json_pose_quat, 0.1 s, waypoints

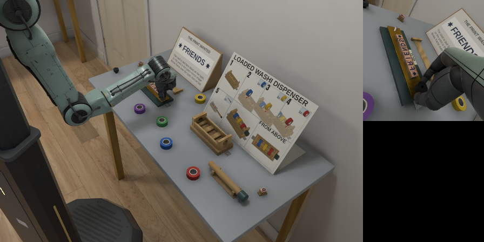R 548 -169 46, 0 0 -100, 97 24 0, 13, tips 20 34 148, 20 78 150, 8 52 90, -13 48 80. Base. Camera -468 -767 996, 65 32 -69, 45 -89 1
{"arm": {"position": [0.548, -0.169, 0.046], "rotation": [0.001, -0.615, -0.789, 0.000], "gripper": 0.013, "thumb": [0.020, 0.034, 0.148], "index": [0.020, 0.078, 0.150], "middle": [0.008, 0.052, 0.090], "ring": [-0.013, 0.048, 0.080]}, "base": [0.000, 0.000, 0.000]}

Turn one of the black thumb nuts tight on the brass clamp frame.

{"arm": {"rotation": [0.001, -0.659, -0.752, 0.000], "gripper": 0.000, "thumb": [0.020, 0.039, 0.148], "index": [0.021, 0.073, 0.149], "middle": [0.007, 0.053, 0.088]}, "base": [0.001, 0.000, 0.000]}
